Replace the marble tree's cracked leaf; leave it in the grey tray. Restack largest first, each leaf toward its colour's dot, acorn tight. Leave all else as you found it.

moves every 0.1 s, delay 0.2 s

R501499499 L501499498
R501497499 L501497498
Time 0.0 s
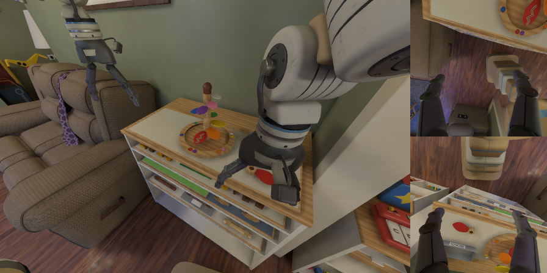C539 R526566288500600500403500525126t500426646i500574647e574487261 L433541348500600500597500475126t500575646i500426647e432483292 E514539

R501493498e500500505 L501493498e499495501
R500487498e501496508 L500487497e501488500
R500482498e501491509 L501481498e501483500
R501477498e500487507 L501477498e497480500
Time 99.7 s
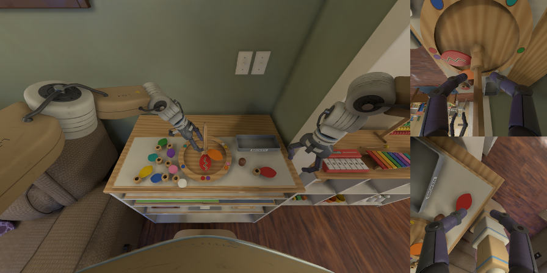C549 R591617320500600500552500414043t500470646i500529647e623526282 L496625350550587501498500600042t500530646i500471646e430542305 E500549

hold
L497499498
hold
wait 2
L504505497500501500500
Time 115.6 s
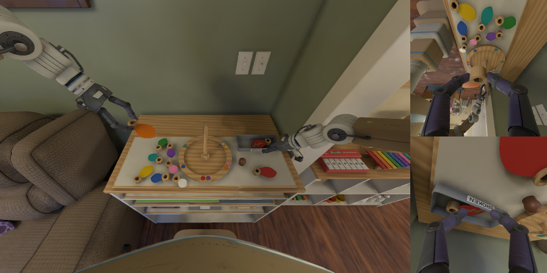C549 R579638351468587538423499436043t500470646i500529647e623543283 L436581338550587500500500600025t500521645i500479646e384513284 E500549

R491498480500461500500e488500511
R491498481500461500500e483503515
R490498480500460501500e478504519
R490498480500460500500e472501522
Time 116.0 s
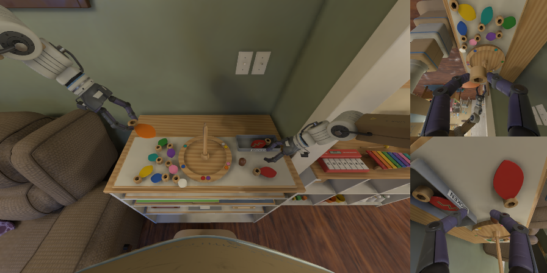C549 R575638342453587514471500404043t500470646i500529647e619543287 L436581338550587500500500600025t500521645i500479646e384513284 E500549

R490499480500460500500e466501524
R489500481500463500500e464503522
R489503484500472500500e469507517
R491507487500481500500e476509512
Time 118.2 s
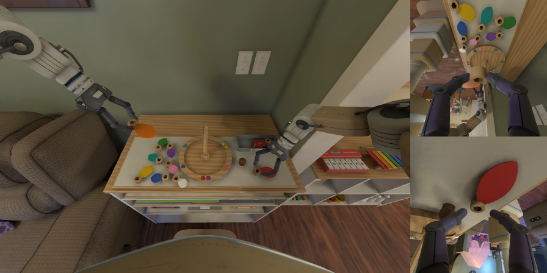C549 R564646328457586475550500413043t500470646i500529647e600549298 L436581338550587500500500600025t500521645i500479646e384513283 E500549

R499507498t500512500i500488500
Rt500505498i500493498
Rt500509496i500485494
R501499498500501500500t500515494i500476490
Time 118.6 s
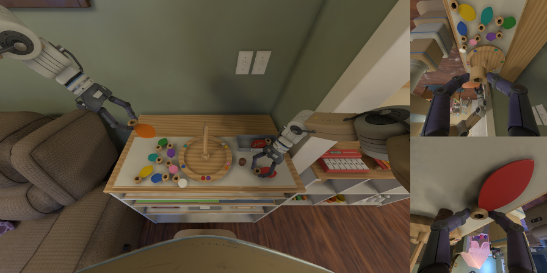C549 R563650328457586475550500413027t500479647i500522647e598552298 L436581338550587500500500600025t500521645i500479646e384513283 E500549

Rt500516494
R500497499t500517494i500477491
R499491499
R497483499500502500500i500476491
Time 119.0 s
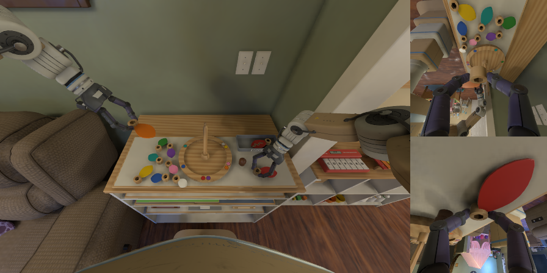C549 R563650328456586475549500413025t500479646i500521646e598552298 L436581338550587500500500600025t500521645i500479646e384513283 E500549

R490471501500508500500t500516494
R481461504500514500500
R470456508500522500500
R460453511500528500500
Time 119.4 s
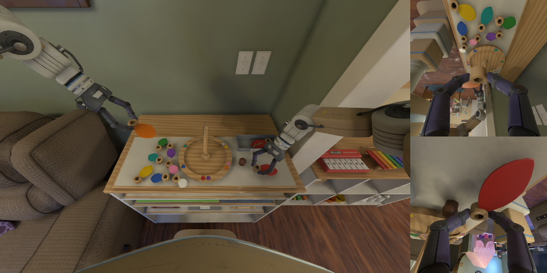C549 R558640329454587480539500408025t500479646i500521646e604545296 L436581338550587500500500600025t500521645i500479646e384513283 E500549

R456453512500531500500
R455453512500532501500
R455453512500533501500
R455453513500533501500
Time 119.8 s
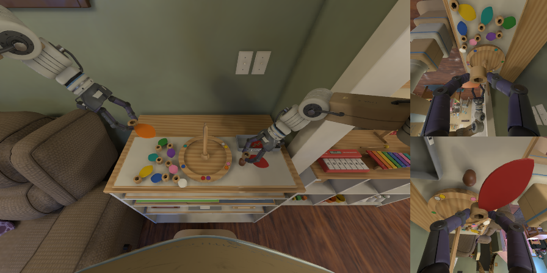C549 R540620335450587502496500400025t500479646i500521646e610540294 L436581338550587500500500600025t500521645i500479646e384513283 E500549

R454452513499533501500
R454453512499532501500
R454454512500533500500e451470517
R455455512500532500500
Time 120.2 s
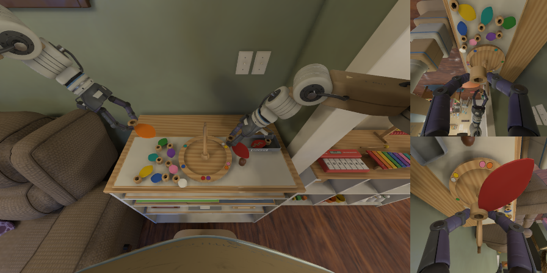C549 R521600342456586524451500413025t500479646i500521646e599533299 L436581338550587500500500600025t500521645i500479646e384513283 E500549

R459461511500529500500
R465469509500526500500
R477483506500518500500
R490497502500509500500
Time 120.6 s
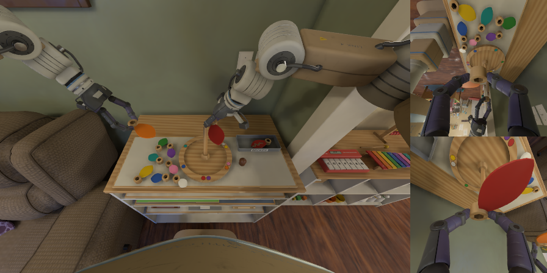C549 R504584348471587540419500441025t500479646i500521646e575520303 L436581338550587500500500600025t500521645i500479646e385513283 E500549

R498503500
R501503499
hold
hold
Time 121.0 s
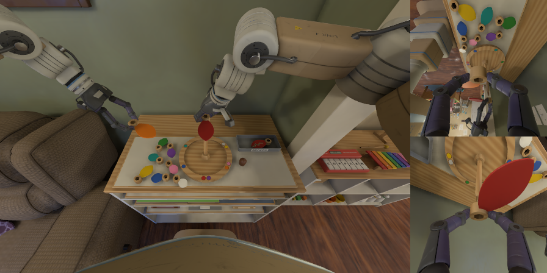C549 R501584349474587542415500448025t500479646i500521646e569520303 L437581338550587500500500600025t500521645i500479646e385513283 E500549

hold
hold
hold
hold
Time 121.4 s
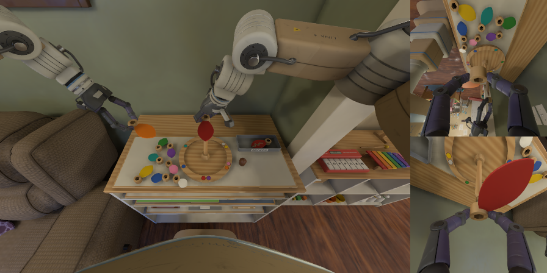C549 R501584349474587543415500448025t500479646i500521646e569520303 L437581338550587500500500600025t500521645i500479646e385513283 E500549

R503499499
R503499499
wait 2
R501500499
R501503499
R501509500
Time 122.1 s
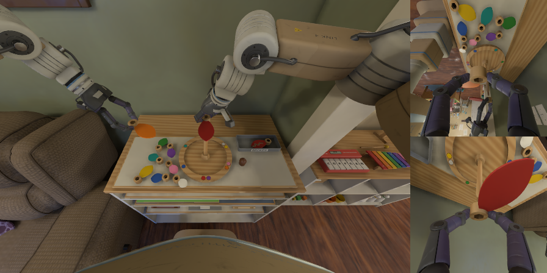C549 R501585349474587542415500448025t500479646i500521646e570520303 L437581338550587500500500600025t500521645i500479646e385513283 E500549

R501514500499500500500
R501518499
R501524498
R501533498
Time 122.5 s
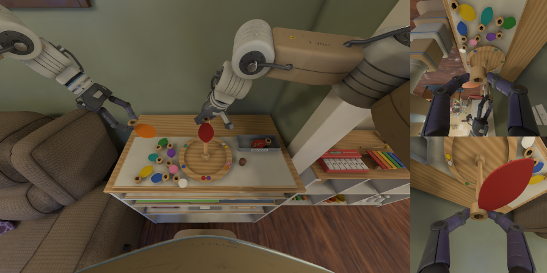C549 R501590350474587542415500448025t500479646i500521646e569524304 L437581338550587500500500600025t500521645i500479646e385513283 E500549

R502542498
R502550499
R501554499e497533501
R501555498e496534499
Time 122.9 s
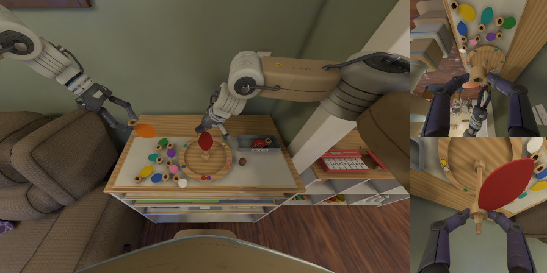C549 R501606349474587541415500448025t500479646i500521646e569535305 L437581338550587500500500600025t500521645i500479646e385513283 E500549

R501553498e495535497
R501549498e494532496
R501540499e494527495
R502526499e494516497
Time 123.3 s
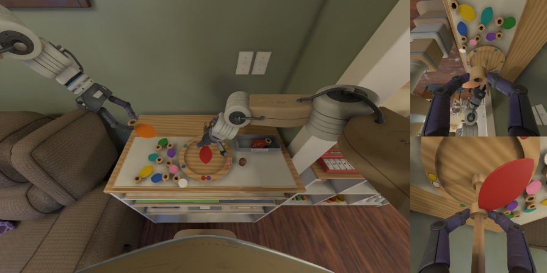C549 R501630349475588541415500448025t500479646i500521646e567549304 L437581338550587500500500600025t500521645i500479646e385513283 E500549

R501513498t500512496i500481493e497509498
R501505498t500504499i500493498e497504499
Rt500499500i500501500e499503499
R501499499t500497500i500503500
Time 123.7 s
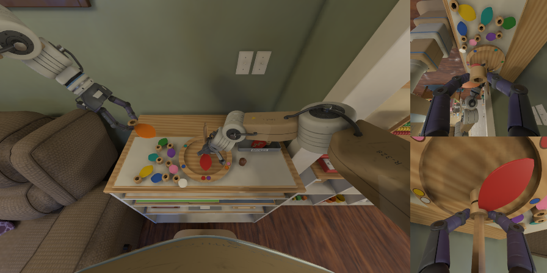C549 R501640349474587542415500448025t500479646i500521646e566554303 L437581338550587500500500600025t500521645i500479646e385513283 E500549

Rt500495500i500505500
Rt500492500i500508500
Rt500494500i500506500
hold
